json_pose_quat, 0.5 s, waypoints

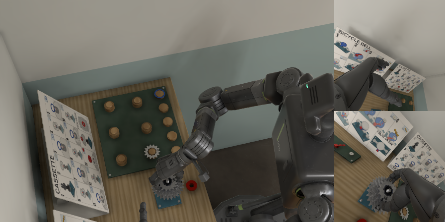R 432 -15 129, 2 0 -100, 96 29 2, 64, tips 15 7 124, 23 86 125, 6 86 125, -10 41 63, -22 39 57. L 554 217 415, 34 -88 -34, -80 -46 39, 96, tips 15 12 123, 21 -106 124, 4 -106 125, -13 -107 122, -28 -104 102. Base. Camera 468 662 1703, -2 -52 -85, -100 2 1
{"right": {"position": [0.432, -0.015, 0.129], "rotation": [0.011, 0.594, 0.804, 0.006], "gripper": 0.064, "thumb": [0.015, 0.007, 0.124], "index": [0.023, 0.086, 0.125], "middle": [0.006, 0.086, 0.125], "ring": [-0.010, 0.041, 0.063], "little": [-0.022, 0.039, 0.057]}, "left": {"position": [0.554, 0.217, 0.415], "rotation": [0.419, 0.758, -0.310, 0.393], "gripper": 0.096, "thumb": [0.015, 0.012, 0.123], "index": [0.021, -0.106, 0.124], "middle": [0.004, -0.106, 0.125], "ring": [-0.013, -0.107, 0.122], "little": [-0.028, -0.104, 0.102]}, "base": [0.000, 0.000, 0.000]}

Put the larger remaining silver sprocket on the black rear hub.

{"right": {"rotation": [-0.005, 0.591, 0.807, 0.016], "gripper": 0.067, "thumb": [0.015, 0.006, 0.124], "index": [0.024, 0.088, 0.125], "middle": [0.006, 0.088, 0.125], "little": [-0.021, 0.039, 0.057]}, "left": {"position": [0.554, 0.217, 0.414], "rotation": [0.417, 0.759, -0.311, 0.392]}, "base": [0.000, 0.000, 0.001]}
